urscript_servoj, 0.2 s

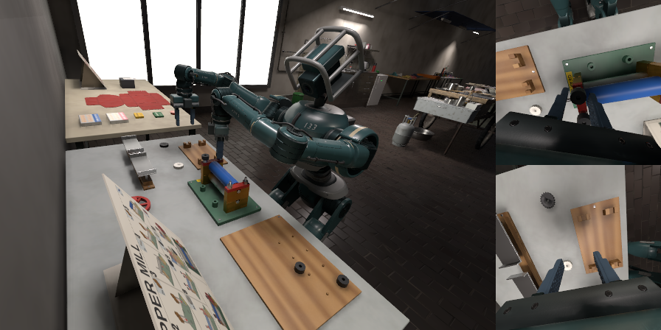R joints 132 66 -115 97 -73 101 -60, 427 -380 160, 0 -1 -100, -100 1 0, 55. L joints 101 -4 -80 78 99 -101 -120, 398 -106 129, 0 0 -100, 41 91 0, 36. Torso joints 268. Base. Camera 790 593 522, -53 -70 -48, -82 56 11
servoj([2.2992, 1.1536, -2.0141, 1.6972, -1.2693, 1.7714, -1.0524]) # right
rq_move(127) # right
servoj([1.7627, -0.0776, -1.3979, 1.3697, 1.7314, -1.7578, -2.0895]) # left
rq_move(171) # left
set_torso([0.268])
set_base([0.000, 0.000, 0.0000])

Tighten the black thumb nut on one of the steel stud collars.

servoj([1.7890, -0.0681, -1.4300, 1.3744, 1.7664, -1.7226, -1.5800]) # left
rq_move(159) # left
set_base([0.000, 0.000, 0.0001])
